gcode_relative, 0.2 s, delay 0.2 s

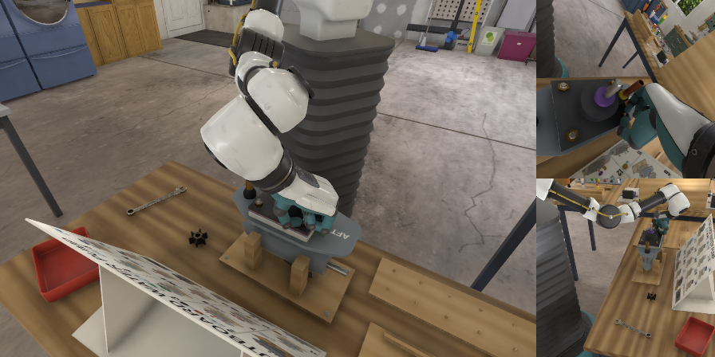R 511 -399 192, 0 0 -100, 24 97 0, 1, tips 18 35 105, 19 59 108, 6 44 71, -10 40 63, -21 40 56. Base. Camera 797 -609 562, -71 35 -61, 44 90 1

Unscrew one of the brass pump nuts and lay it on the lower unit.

G91 G1 X-0.5 Y-1.9 Z-0.3 A0.1 B0.0 C-13.7 S6.6
M100 (thumb) 0.0 -2.7 0.3
M100 (index) -0.2 2.9 0.0
